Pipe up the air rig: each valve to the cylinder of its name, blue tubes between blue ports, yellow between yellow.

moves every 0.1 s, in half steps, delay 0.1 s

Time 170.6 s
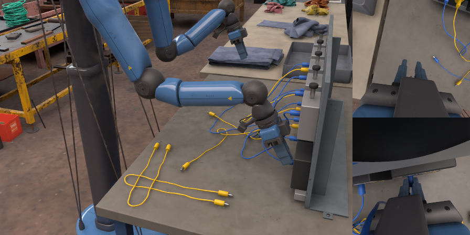C527 R577652471545588482463500407013e476601509 L575628645536593489470500405024e487611628

hold
hold
hold
R498498501
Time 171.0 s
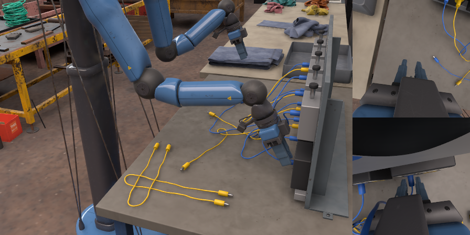C527 R577652471545588482463500407024e476601509 L575628645536593489470500405024e487611628

R493496503
R485492506
R473480513500496500500
R460470519500488500500
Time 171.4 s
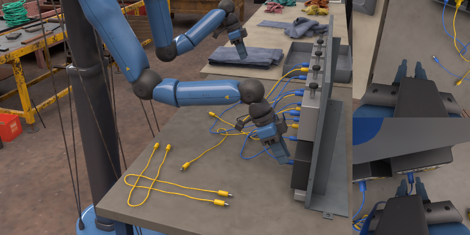C527 R575650472545588482463500407024e474602510 L575628645536593489470500405024e487611628

R451454522500476500500
R446442526502466499500
R447434528502456499500
R448430530500446500500
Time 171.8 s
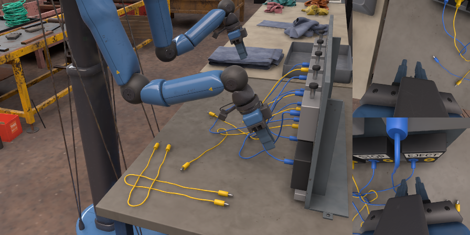C527 R563639477548587492483500401024e465606512 L575628645536593489470500405024e487611628

R452440537500444500500
R457454548500444500500 L500500500
R466480564500444500500
R474504580500444500500
